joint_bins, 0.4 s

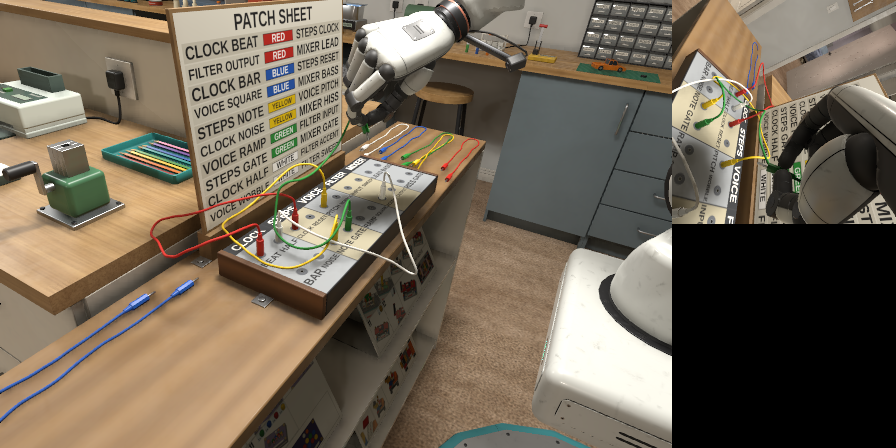R joints 33 2 123 -96 -75 53, 547 -78 184, 48 4 -88, 28 94 19, 0, tips 24 53 155, 26 77 157, 9 64 89, -14 61 80, -31 59 73. Torso joints 459. Base. Camera 234 579 421, 40 -76 -51, -87 -50 6

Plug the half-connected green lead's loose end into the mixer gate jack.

147 151 101 123 79 93 1 128 128 128 128 128 128 128 128 128 128 128 128 128 128 128 128 128 128 128
